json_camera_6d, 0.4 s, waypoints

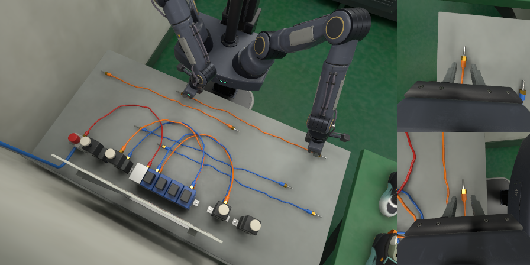R -55 -187 1150, -35 16 92, 42 -85 31, 34. L 500 73 1056, 34 49 80, -45 84 -32, 34. Base. Camera 1060, 0 -35 -94
{"right": {"position": [-0.055, -0.187, 1.150], "rotation": [-0.836, -0.497, -0.234, 0.419, -0.852, 0.313], "gripper": 0.034}, "left": {"position": [0.500, 0.073, 1.056], "rotation": [0.826, 0.252, -0.505, -0.449, 0.835, -0.317], "gripper": 0.034}, "base": [0.000, 0.000, 0.000]}

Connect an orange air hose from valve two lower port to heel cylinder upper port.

{"right": {"position": [-0.056, -0.177, 1.180], "rotation": [-0.826, -0.518, -0.224, 0.442, -0.841, 0.312], "gripper": 0.028}, "left": {"position": [0.503, 0.087, 1.085], "rotation": [0.826, 0.252, -0.505, -0.449, 0.835, -0.317], "gripper": 0.028}, "base": [0.000, 0.000, 0.000]}
